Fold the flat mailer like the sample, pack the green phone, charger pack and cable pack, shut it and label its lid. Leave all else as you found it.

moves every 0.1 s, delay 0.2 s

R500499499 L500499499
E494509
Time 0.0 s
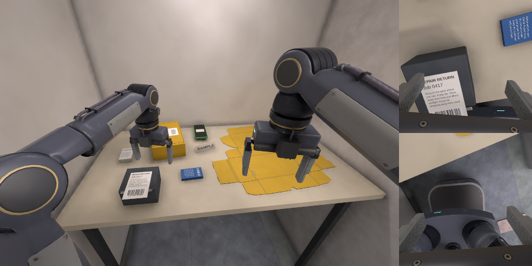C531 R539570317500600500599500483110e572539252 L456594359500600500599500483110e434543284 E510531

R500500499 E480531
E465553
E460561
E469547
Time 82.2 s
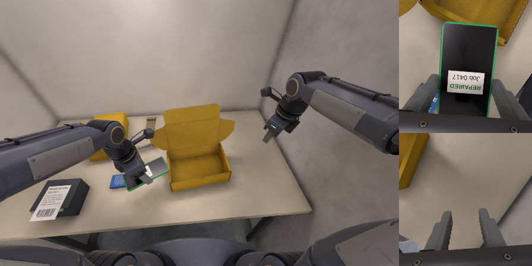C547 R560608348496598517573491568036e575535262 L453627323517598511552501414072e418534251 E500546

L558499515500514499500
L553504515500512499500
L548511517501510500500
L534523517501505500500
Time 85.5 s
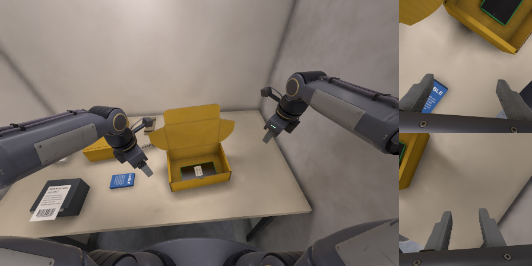C547 R560608348496598517573491568036e575535262 L444622327511599509568499426085e419534253 E500546

L440500512498483501500
L442500511498484502500
L441500511498484502500
L441500511498484502500
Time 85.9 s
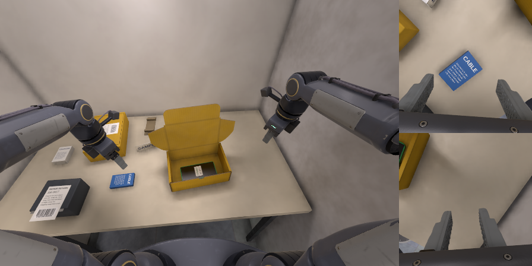C547 R560608348496598517573491568036e575535262 L418622332508599507584497446085e418535255 E500546

L442499511498484502500
L443499511498484502500
L443500511498484502500
L441500511498484501500
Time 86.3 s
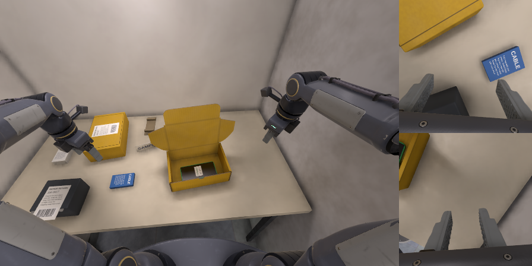C547 R560608348496598517573491568036e575535262 L392622337505600505595497468085e416537264 E500546

L442499511499484501500
L442499511499483502500
L442500511498484502500
L441500511498484502500
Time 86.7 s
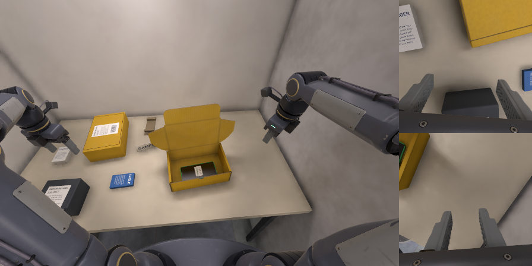C547 R560608347496598517573491568036e576535262 L367622342502600503600498492085e411543277 E500546

L446499510498485501500
L468499506499491501500
L491499501
hold
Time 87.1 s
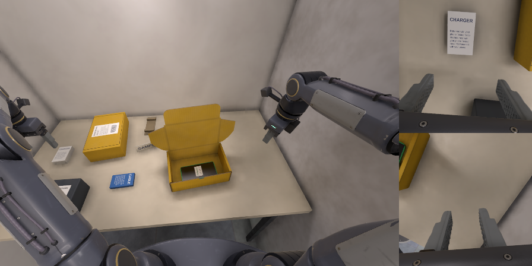C547 R560608347496598517573491568036e576535261 L343623346501600499599499515085e400558292 E500546

L501497500501500501500
L500501502
L498515509
L497530518
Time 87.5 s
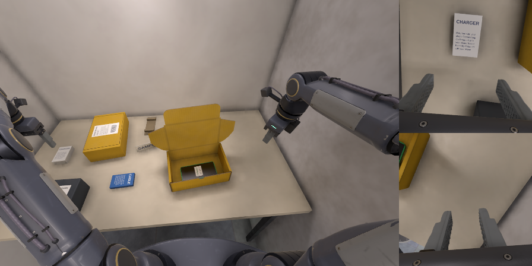C547 R560608347496598517573491568036e576535262 L342623347500600500599500516085e399561293 E500546

L496537522
L496536520500500500486
L497536515
L498536510501500500485
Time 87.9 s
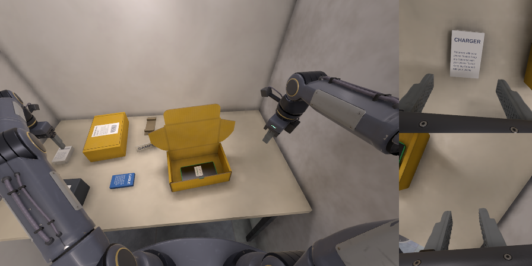C547 R560608347496598517573491568036e576535261 L340636355500600499599500516085e396569299 E500546

L499532504
L501525500
L501513499
L501505499
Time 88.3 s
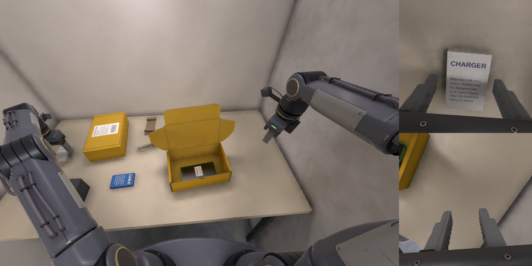C547 R560608347496598517573491568036e576535261 L339651359500600500599500516070e393579304 E500546

hold
hold
hold
L500498500500500501480
hold
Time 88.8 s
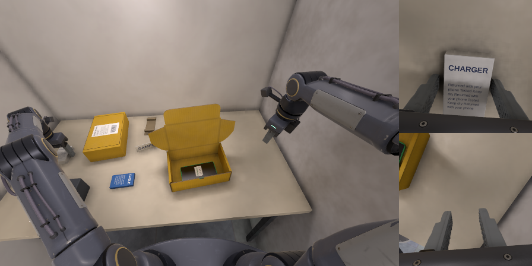C547 R560608347496598517573491568036e576535261 L339654359500600500599500516070e393579304 E500546

L501499499500500500500
hold
hold
hold
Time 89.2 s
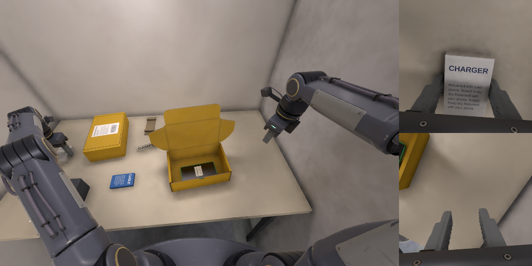C547 R560608347496598517573491568036e576535261 L339654359500600500599500516055e393579304 E500546

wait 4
L501499499
hold
hold
L503483499
L505465500
L509449500
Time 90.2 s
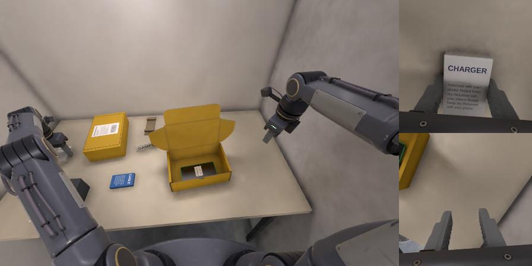C547 R560608347496598517573491568036e576535261 L339654359500600500599500516054e393579304 E500546

L514446499
L524453495
L534469489
L546481483e530453478
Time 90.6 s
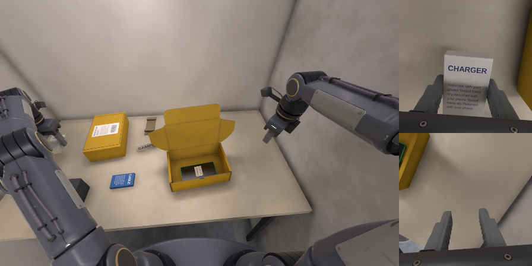C547 R560608347496598517573491568036e576535261 L344633359500600500599500516054e397571302 E500546

L553492478500499500500
L557498476
L557500476
L559500476499499499500
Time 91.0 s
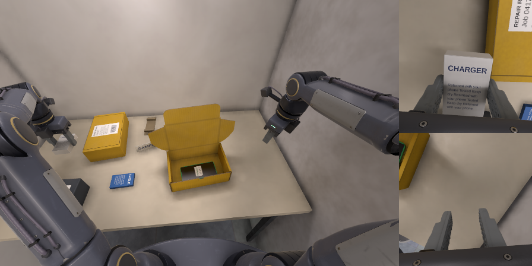C547 R560608347496599517573491568036e575535262 L364626352499600501599501517054e409551291 E500546

L559499476
L558499476
L559499476
L557499477500499500500
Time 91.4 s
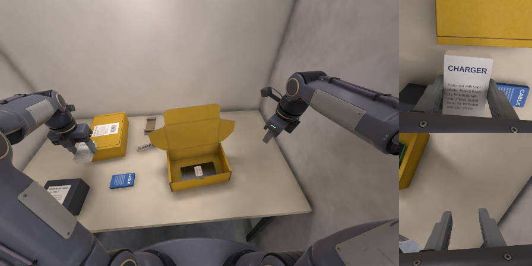C547 R560608347496599517573491568036e575535262 L390626342499600500598500518054e418539276 E500546

L557499477
L558499479499499499500
L559499482
L560500488
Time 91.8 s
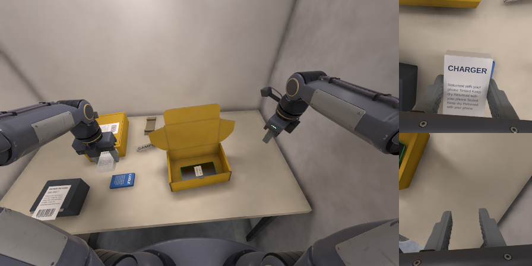C547 R560608348496599517573491568036e575535262 L415626332499600501598501519054e420535262 E500546

L560499493500499499500
L561499497
L561499501500499500500
L561500503
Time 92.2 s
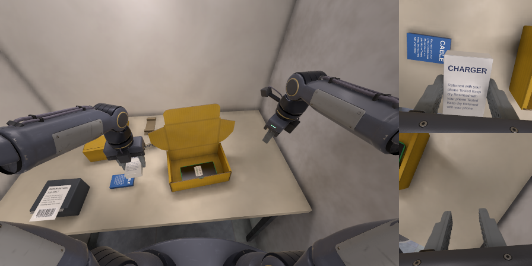C547 R560608348496598517573491568036e575535262 L442626328500600500598500520054e422534259 E500546

L561500504
L558503505500499499500
L552507508
L539519513
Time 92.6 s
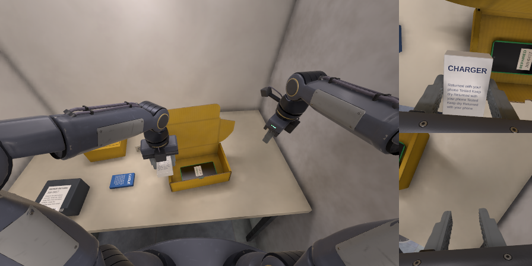C547 R560608348496598517573491568036e575535262 L468626330499600500598501521054e430533269 E500546

L523530515
L510537512
L501540508
L498535503
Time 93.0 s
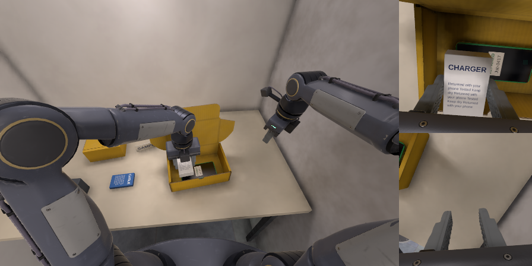C547 R560608347496598517573491568036e575535262 L483637335499600499598501522054e441536282 E500546

L498525501
L498513500
L499504499
hold
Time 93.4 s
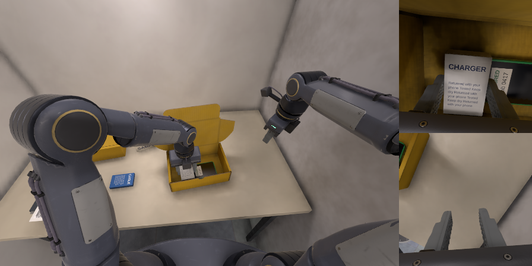C547 R560608347496598517573491568036e575535262 L483650337500600500598500522054e446540290 E500546

hold
L499502499500500500511
L499496499
L499476499
L498454499500501500532
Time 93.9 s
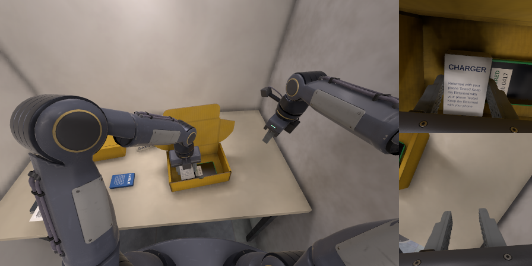C547 R560608348496598517573491568036e575535262 L483650337500600500598500522054e446540291 E500546

L491449495500504500500
L483458491500509500500
L470473485500517500500
L459485479500525500500
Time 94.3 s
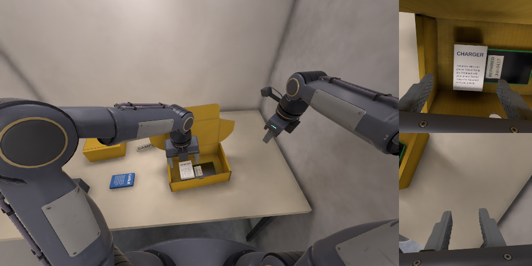C547 R560608347496598517573491568036e575535262 L481632336500600500599500517086e441536282 E500546

L453490477500528500500
L452492478500529500500
L454493484500529501500
L457493493500529501500
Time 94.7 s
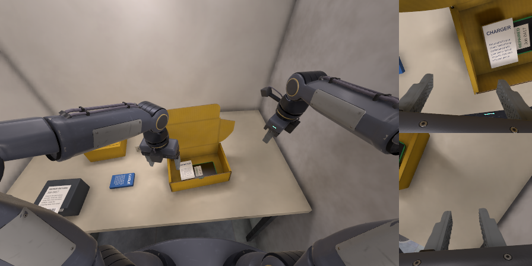C547 R560608347496598517573491568036e575535262 L463625327500600500598500480086e428534268 E500546

L459494504499529501500
L463496514499529501500
L466498527500530500500
L470499535500528500500
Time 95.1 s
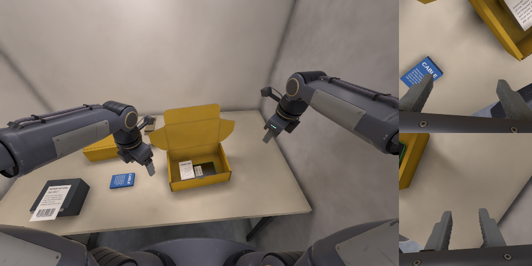C547 R560608348496598517573491568036e575535262 L444623326500600500580500440086e421534258 E500546

L471499541500528501500
L472499544501529500500
L472500545501530500500
L473500544501529500500
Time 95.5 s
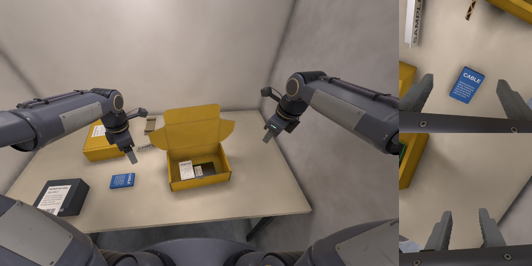C547 R560608348496598517573491568036e575535262 L431622343500600499547499412086e421535268 E500546

L473499545501529500500
L474499542501527501500
L484500525501517501500
hold
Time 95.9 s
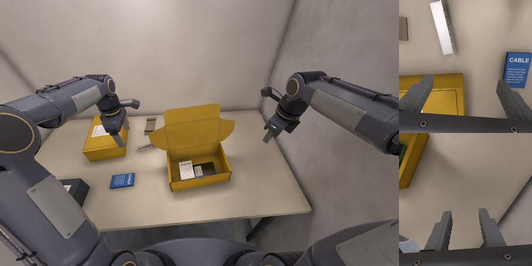C547 R560608347496598517573491568036e575535262 L418622363500600500504500400086e420542285 E500546

hold
L501499499
L501499500500500500500 B499499501
B492496511
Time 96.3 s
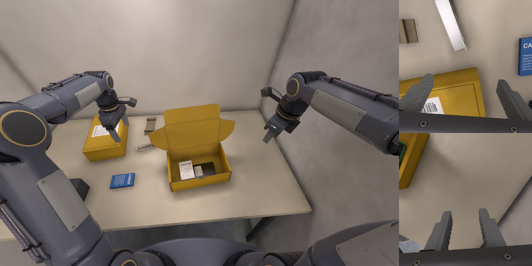C547 R560608347496598517573491568036e575535261 L416622367500600500495500400086e419545290 E500546

B480489528
L500498496 B468481544
B462477551
B461477552
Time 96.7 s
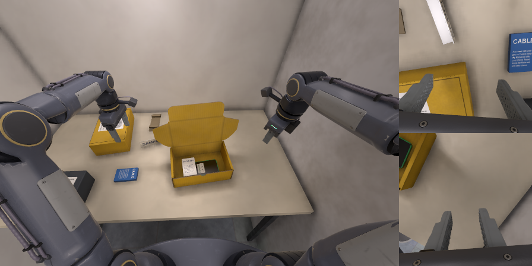C547 R560608347496599517573491568036e575535261 L416623366500600500495500400086e420545292 E500546

B468481544
B480489528
hold
hold
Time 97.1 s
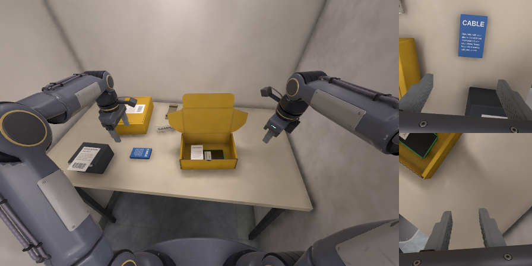C547 R560607348496598517573491568036e575535263 L416622367500600500495500400086e419545293 E500546

hold
hold
hold
L511515497
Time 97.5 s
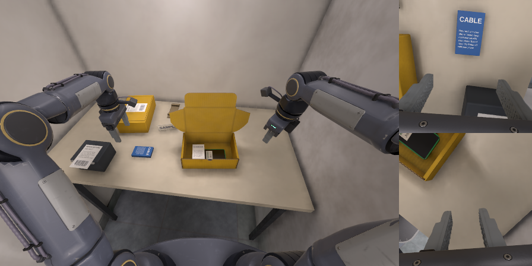C547 R560608347496599517573491568036e575535261 L416623367500600500495500400086e419546290 E500546

L521532496
R500500500 L525538496500501500500
L524537495500501500486
L519537496
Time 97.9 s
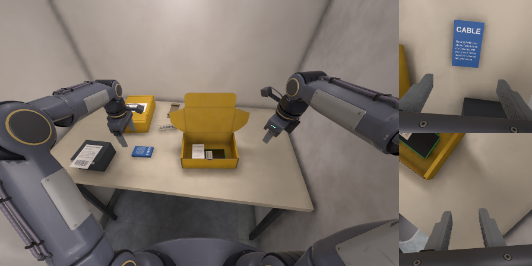C547 R560608347496598517573491568036e575535262 L422632366500600500494500400086e420546292 E500546

L512535497500500500485
L506532498
L502526499
L500515499
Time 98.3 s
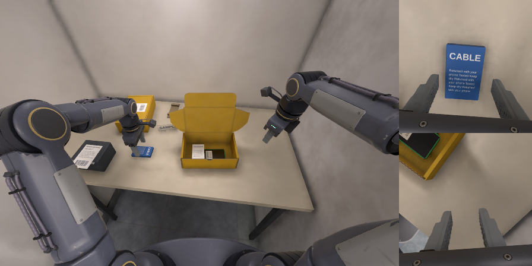C547 R560608347496598517573491568036e575535262 L429648365500600500494500400071e422549297 E500546

L499505499
L500500499
hold
L500499499500500500480
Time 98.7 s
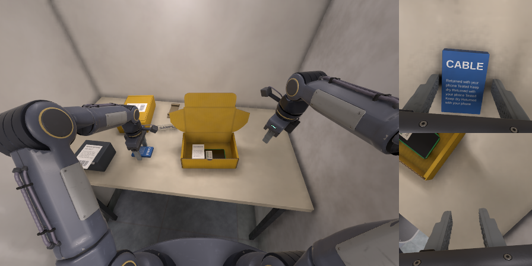C547 R560608347496598517573491568036e575535262 L429654365500600500494500400071e422551300 E500546

hold
hold
hold
hold
hold
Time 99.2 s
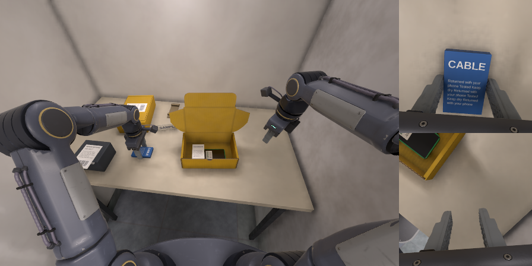C547 R560608347496598517573491568036e575535262 L429654365500600500494500400056e422551300 E500546

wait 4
L499500500
hold
hold
hold
L501485499501500500505
L503468499
